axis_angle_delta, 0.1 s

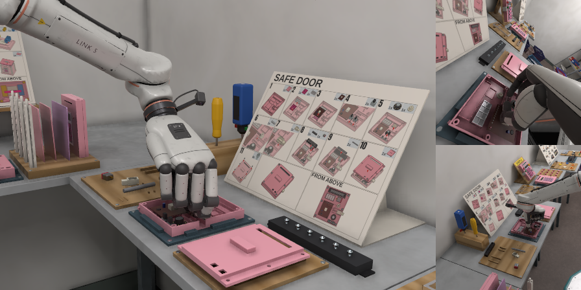R 315 -484 13, 0 0 -100, -84 -54 0, 5, tips 24 47 155, 25 84 157, 9 62 97, -14 58 86, -31 57 79. Base. Camera -509 -517 362, 97 -2 -25, -2 -100 1

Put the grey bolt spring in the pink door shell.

position: 0.0 0.0 -0.1; gripper: 0.2; thumb: 0.0 0.2 -0.1; index: 0.0 -0.2 -0.1; middle: 0.0 0.0 0.0; ring: 0.0 0.0 0.0; little: 0.0 0.0 0.0
base: 0.0 0.0 0.0
